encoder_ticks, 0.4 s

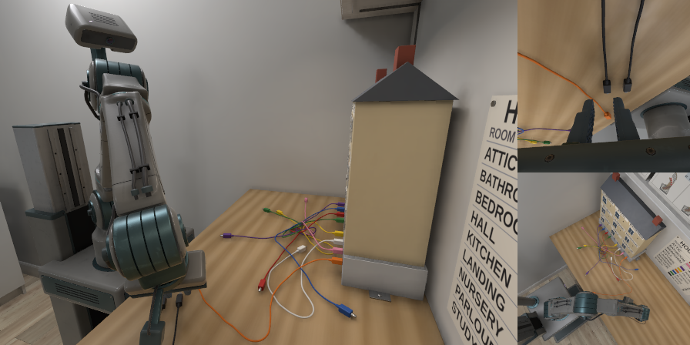R joints 28 30 -13 98 18 90 -167, 407 -195 940, -30 53 -79, -87 -50 0, 23. Torso joints 435. Base. Camera 680 -521 1268, -31 91 -26, 95 32 -2
2362,2385,1905,3164,2252,3067,153,23,435,0,0,2048

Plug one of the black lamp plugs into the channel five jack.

2360,2380,1906,3200,2254,3029,152,23,435,0,0,2048
